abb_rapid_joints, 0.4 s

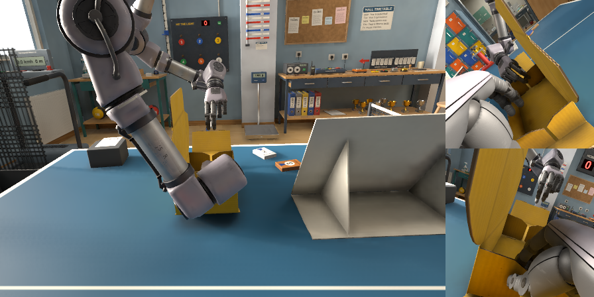R joints -33 10 59 -92 69 50, 31 -119 53, -20 45 -87, 34 86 37, 6, tips 19 43 124, 21 56 123, 5 71 125, -11 40 66, -27 38 60. L joints -33 19 95 -113 80 61, 122 161 154, -5 -20 -98, 23 95 -21, 70, tips 15 -5 124, 25 -92 125, 5 -87 125, -11 -40 66, -27 -38 60. Torso joints 679. Base. Camera -50 -731 401, 21 91 -35, 97 -24 -4
T_ROB_R: MoveAbsJ [-32.9,9.8,59.3,-92.2,68.8,50.4], vmax, fine, tool0;
T_ROB_R: g_MoveTo 5.9;
T_ROB_R: Set_thumb [18.5,42.6,123.6];
T_ROB_R: Set_index [21.3,56.4,123.4];
T_ROB_R: Set_middle [5.0,70.6,125.3];
T_ROB_R: Set_ring [-11.3,40.1,66.0];
T_ROB_R: Set_little [-27.1,38.0,59.6];
T_ROB_L: MoveAbsJ [-32.7,19.4,95.0,-113.0,80.1,61.1], vmax, fine, tool0;
T_ROB_L: g_MoveTo 69.6;
T_ROB_L: Set_thumb [14.9,-4.6,124.3];
T_ROB_L: Set_index [24.6,-91.5,125.2];
T_ROB_L: Set_middle [5.0,-86.9,125.3];
T_ROB_L: Set_ring [-11.3,-40.2,65.7];
T_ROB_L: Set_little [-27.1,-37.8,59.7];
Set_torso [679.0];
Set_base [0.0,0.0,0.0];

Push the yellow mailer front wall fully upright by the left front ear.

T_ROB_R: MoveAbsJ [-32.0,9.7,57.8,-92.6,69.0,50.9], vmax, fine, tool0;
T_ROB_R: g_MoveTo 0.0;
T_ROB_R: Set_thumb [20.8,56.4,118.0];
T_ROB_R: Set_index [20.2,43.6,117.9];
T_ROB_R: Set_middle [5.0,70.8,125.4];
T_ROB_R: Set_ring [-11.2,40.2,66.1];
T_ROB_R: Set_little [-27.1,37.7,59.9];
T_ROB_L: MoveAbsJ [-31.7,27.2,91.2,-104.7,79.1,58.4], vmax, fine, tool0;
T_ROB_L: g_MoveTo 49.7;
T_ROB_L: Set_thumb [14.9,-14.2,124.4];
T_ROB_L: Set_index [23.4,-79.6,125.3];
T_ROB_L: Set_middle [5.0,-77.9,125.3];
T_ROB_L: Set_ring [-11.6,-40.7,65.0];
T_ROB_L: Set_little [-27.4,-37.9,59.5];
